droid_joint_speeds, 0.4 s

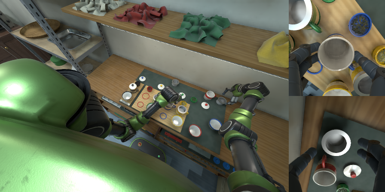R joints 16 47 50 26 -67 137, 767 -368 933, -1 0 -100, -92 -40 0, 79, tips 0 -48 145, 12 48 146, -12 48 146. L joints -27 4 117 7 -81 156, 496 23 938, 13 12 -98, 66 -75 -1, 59, tips 0 38 145, 12 -38 147, -12 -38 147. Torso joints 640. Base. Camera 94 31 1630, 45 25 -86, 49 -87 0

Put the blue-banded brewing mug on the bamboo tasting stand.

[-0.01, -0.01, 0.01, -0.01, 0.00, 0.01, 0.37, 0.000, 0.000, 0.000, 0.000, 0.000, 0.000, 0.000, 0.000, 0.000, 0.01, 0.00, 0.00, 0.00, 0.00, -0.01, 0.65, 0.000, 0.000, 0.000, 0.000, 0.000, 0.000, 0.000, 0.000, 0.000, 0.000, 0.000, 0.000, 0.000]
